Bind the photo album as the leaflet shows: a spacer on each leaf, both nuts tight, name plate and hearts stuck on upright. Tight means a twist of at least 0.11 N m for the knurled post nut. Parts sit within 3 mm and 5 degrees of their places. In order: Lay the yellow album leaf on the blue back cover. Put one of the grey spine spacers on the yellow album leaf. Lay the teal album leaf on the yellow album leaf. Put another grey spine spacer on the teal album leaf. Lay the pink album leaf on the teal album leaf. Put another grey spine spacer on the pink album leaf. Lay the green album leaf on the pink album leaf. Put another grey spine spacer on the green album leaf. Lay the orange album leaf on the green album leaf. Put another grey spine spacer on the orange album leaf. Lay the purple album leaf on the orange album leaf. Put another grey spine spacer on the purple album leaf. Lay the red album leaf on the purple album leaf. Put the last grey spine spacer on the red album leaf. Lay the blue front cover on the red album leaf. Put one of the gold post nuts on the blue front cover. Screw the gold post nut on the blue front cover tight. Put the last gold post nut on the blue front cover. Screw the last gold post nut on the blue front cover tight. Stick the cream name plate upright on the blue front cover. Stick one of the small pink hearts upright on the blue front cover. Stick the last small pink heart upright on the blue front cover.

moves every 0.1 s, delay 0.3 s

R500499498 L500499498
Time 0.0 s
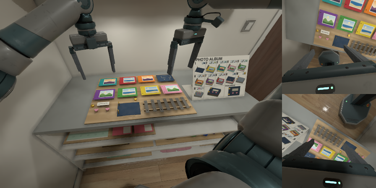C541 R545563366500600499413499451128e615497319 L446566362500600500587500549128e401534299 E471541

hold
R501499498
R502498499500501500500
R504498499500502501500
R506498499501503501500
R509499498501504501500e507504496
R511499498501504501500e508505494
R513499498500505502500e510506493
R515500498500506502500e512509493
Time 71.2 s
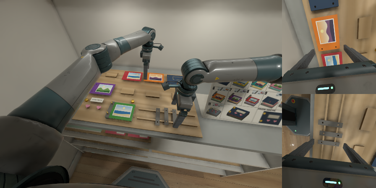C547 R540620323499600500515500599128e624544307 L506620414500600499485499401128e451555349 E509547

R500499499
hold
hold
hold
R498499500 L498499499
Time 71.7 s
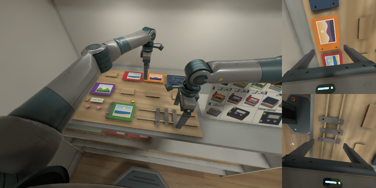C547 R543621322500600500514500599128e626544305 L507620414500600500485500401128e451555349 E509547

hold
hold
R498499499
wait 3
L499507498
L500515498
L500520497
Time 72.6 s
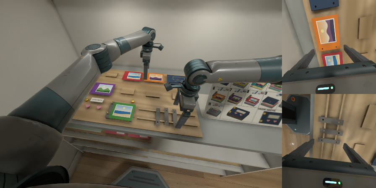C547 R543620323500600500515500599128e625544306 L507620414500600500485500401128e451555349 E509547

L500520498
L499514498
L499508498
hold
hold
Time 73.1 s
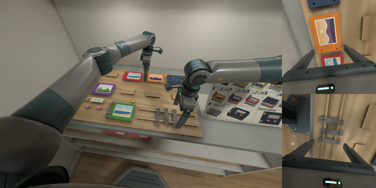C547 R543620323500600500514500599128e625544306 L507627414500600500485500401128e451558348 E509547

L499499499500500500475
hold
hold
hold
hold
hold
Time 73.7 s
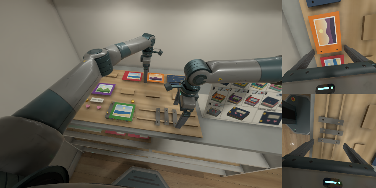C547 R543620323500600500514500599128e625544306 L507628414500600500485500401128e451559348 E509547

hold
hold
L499499498500500500491
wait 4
L498489497e501492500
L496479494
L489473483
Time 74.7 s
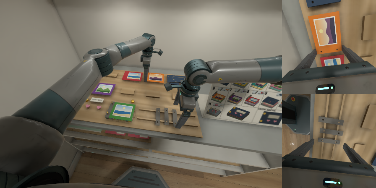C547 R543620323500600500514500599128e625544306 L507628414500600499485499401109e451559348 E509547

L480475470
L470480457
Re501501500 L462486446e427498498
L458491438e426500494
L455494433e425500489
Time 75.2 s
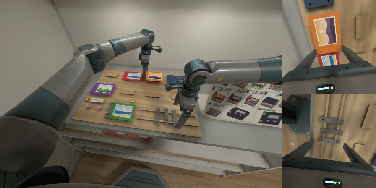C547 R543621323500600500514500599128e625544306 L504622410500600500485500401109e443556349 E509547

L454496431
L453496431
L454496430
R500499499 L454496430
L454496430
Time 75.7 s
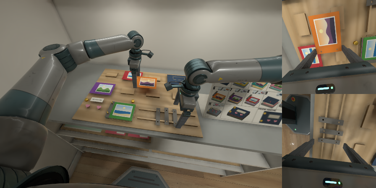C547 R543620323500600500514500599128e626543306 L487617384500600501485501401109e413554347 E509547

L454496431
L455497432e448499472
L457497435e453497472
L462497443
L470498454
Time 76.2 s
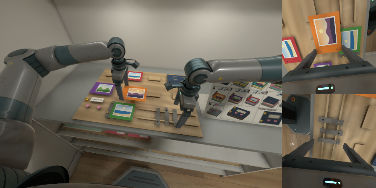C547 R543620323500600500514500599128e626543306 L469616357500600501485501401109e389555338 E509547

L480497469499501500500
L489498482
hold
hold
hold
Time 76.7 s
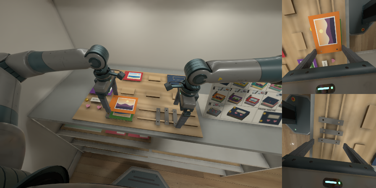C547 R543620323500600500514500599128e626544306 L457616339500600500485500401109e373555328 E509547

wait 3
L501499499
hold
hold
R500507499 L496503498
R499516499 L491507497
R499521499 L491510496
R499520499 L493510497500499499500
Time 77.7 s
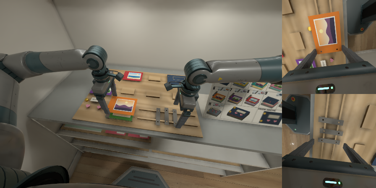C547 R543620323500600500514500599128e626544306 L456615337500600500484500401109e372555327 E509547

R500514499 L497510498
R500508499500500500475 L499511499
R500504499 L500514499500500500500
L500517499
L500515499
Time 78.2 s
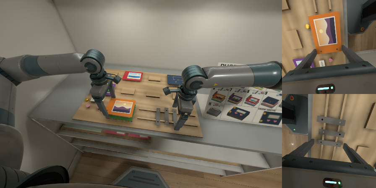C547 R543626323500600500515500599128e625548307 L453619337501600500485500401109e369557324 E509547

L500512499
R500500499500500501492 L501506499
hold
hold
R501500499500500500500
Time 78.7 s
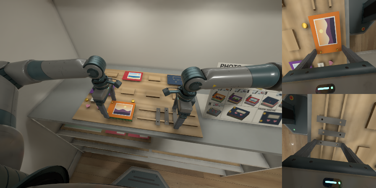C547 R543628323501600500515500599109e625549307 L453625337501600499485500401109e369560324 E509547

hold
hold
L500499499500500500519
hold
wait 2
R499495499 L500494500
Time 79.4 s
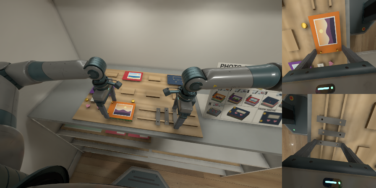C547 R543628323500600500515500599109e626549307 L453626337501600500485500401121e369561324 E509547

R498485500 L499484501
R486476502e488484509 L493476509
R469473504e472480520 L481473522
R450477507e453482532 L469478535
R435485509e438489539 L460486546
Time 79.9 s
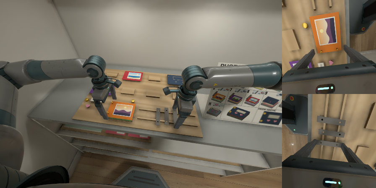C547 R543626323500600500515500599109e625548307 L453624337501600500485500401128e369560324 E509547

R427491510e432493539 L455493553
R424494511 L453497555
R423496511 L453499556501500501500
R423496510 L453499556e494498494
R423497510 L454501555e499498499
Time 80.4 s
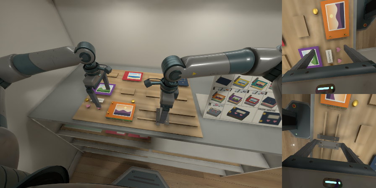C547 R524619326501600500515500599109e608542319 L442617351501600499485499401128e363556319 E509547

R423496510 L456504552
R423496511 L463507544
R423496511 L472508534
R425495510 L482507522
R429495510
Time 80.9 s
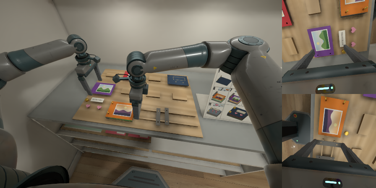C547 R490618331501600499515501599109e577541329 L422618375501600499485499401128e360555316 E509547

R438495508 L496501504
R452496507
R468497505
R483498503
hold
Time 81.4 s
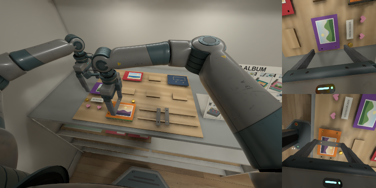C547 R462616335501600499515501599109e548542331 L416620382501600499485500401128e361556317 E509547

hold
L501499499
hold
hold
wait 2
R503499499 L502498499
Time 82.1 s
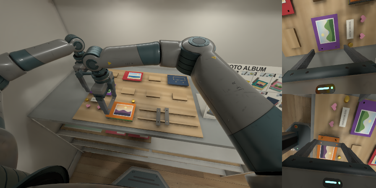C547 R455616336500600500515500599109e540542330 L415620382501600500485500401128e361556317 E509547

hold
hold
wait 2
R495502498500501500500 L501507499
R490506498 L502515498
R490509499 L502520498
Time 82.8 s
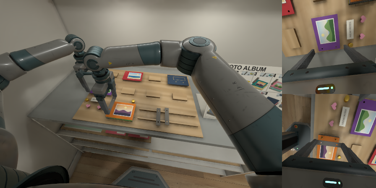C547 R456616336500600500515500599109e541542330 L416620382501600500485500401128e361556317 E509547

R493509499 L502519499
R497510499 L502514499
R499511499 L501508499500499501475
R500513499
R501515499
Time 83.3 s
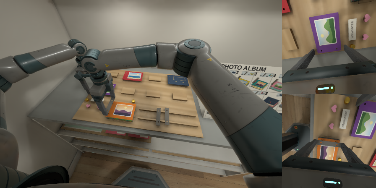C547 R453618336500600500516500599109e538544330 L416626382501600500485500401128e362559317 E509547

R501514499
R501511499
L501500499501500500491
hold
hold
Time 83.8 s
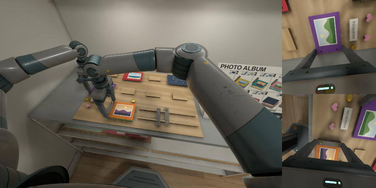C547 R452624336500600500516500599109e537547330 L416628382500600499486499401110e362560317 E509547

hold
R501499499500500500519
hold
hold
hold
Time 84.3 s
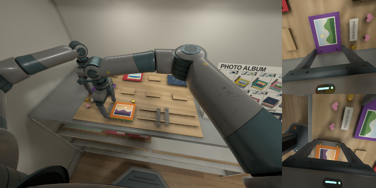C547 R452626336500600500516500599109e537548330 L416628382500600500486500401109e362560317 E509547

R501498499
R502489499
R507479498 L501498499
R525475496 L501489499
R545476493 L503479496
R563483491 L512469486
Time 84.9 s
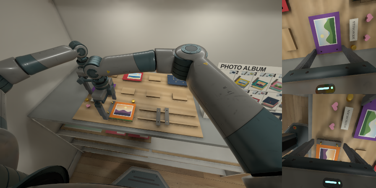C547 R453624336500600500516500599128e537548330 L416628382500600500486500401109e362560317 E509547

R574491489 L523465474e499485500
R580498487 L536473461
R582501487e579496494 L544484451499501500500
R583503487e580497489 L549492444
R583504487e578501485 L551495442
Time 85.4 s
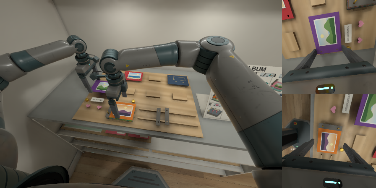C547 R470617334500600500516500599128e555542331 L419620379500600501486501401109e361557316 E509547

R582505487e579503480 L552497441
R582504487 L552497441
R579505487 L551498443
R575504488 L547498447
R561503490500499499500 L538498456
